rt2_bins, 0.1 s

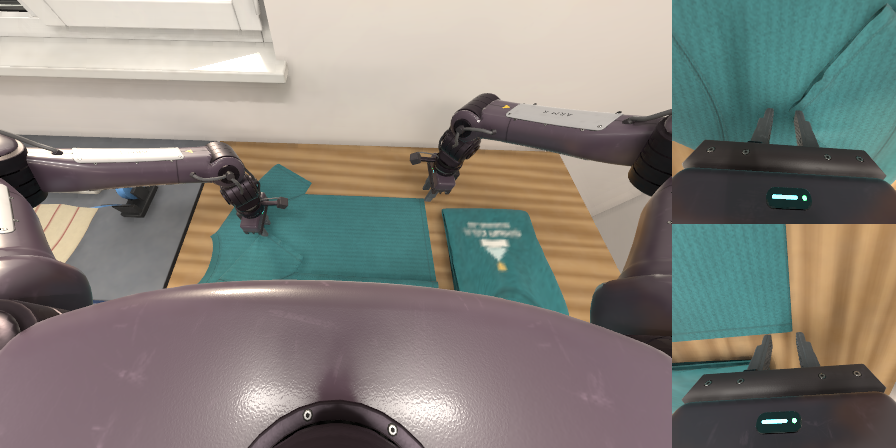R 535 -276 61, 0 1 -100, 100 -1 0, 34. L 407 239 22, 0 0 -100, -100 0 0, 30. Base. Camera 118 3 666, 44 2 -90, 4 -100 0

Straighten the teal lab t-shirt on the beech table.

0 127 128 127 128 128 128 177 133 127 129 128 128 128 186 128 128 128
